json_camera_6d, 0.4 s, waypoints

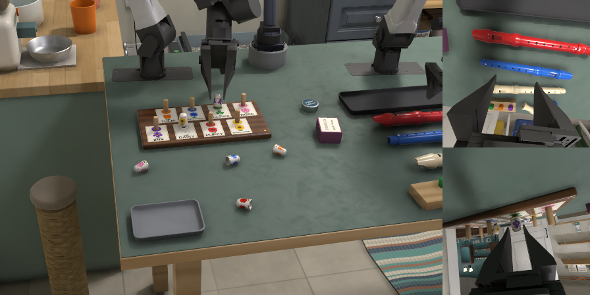R -9 -118 1302, -2 93 -37, 100 3 2, 26. L 458 -109 1195, -7 82 57, 99 1 12, 75. Camera 678, 3 -83 -56
{"right": {"position": [-0.009, -0.118, 1.302], "rotation": [-0.029, 0.370, 0.928, 0.999, 0.026, 0.021], "gripper": 0.026}, "left": {"position": [0.458, -0.109, 1.195], "rotation": [-0.090, -0.578, 0.811, 0.993, 0.007, 0.115], "gripper": 0.075}}

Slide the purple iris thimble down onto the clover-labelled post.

{"right": {"position": [-0.006, -0.164, 1.289], "rotation": [-0.017, 0.380, 0.925, 1.000, 0.010, 0.015], "gripper": 0.032}, "left": {"position": [0.458, -0.109, 1.195], "rotation": [-0.089, -0.578, 0.811, 0.993, 0.008, 0.115], "gripper": 0.075}}
